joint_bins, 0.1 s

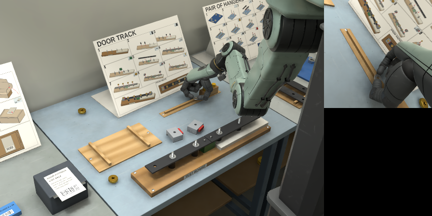R joints 28 28 66 35 -79 -70, 662 -171 860, 0 0 -100, 77 64 0, 5, tips 22 38 128, 24 71 131, 8 53 86, -13 48 77. Torso joints 736. Base. Camera -514 663 1812, 71 -41 -57, -48 -88 4

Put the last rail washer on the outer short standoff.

128 128 131 128 126 129 0 128 128 128 128 128 128 128 128 127 128 128 127 128 128 128 128
